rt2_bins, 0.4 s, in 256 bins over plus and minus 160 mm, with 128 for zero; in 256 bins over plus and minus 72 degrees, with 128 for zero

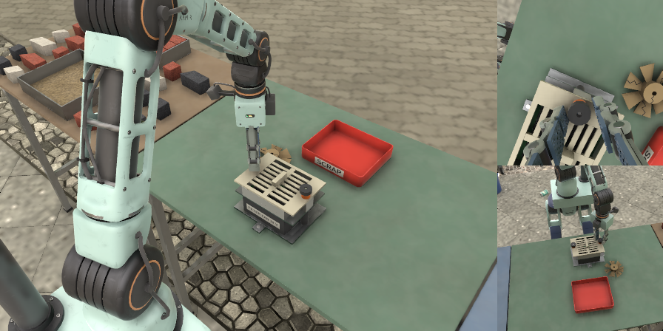R 465 126 130, -1 0 -100, 77 64 -1, 35. Base. Camera -88 -404 812, 52 52 -68, 67 -74 -6

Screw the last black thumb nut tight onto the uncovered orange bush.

0 128 128 128 128 128 219 189 128 128 128
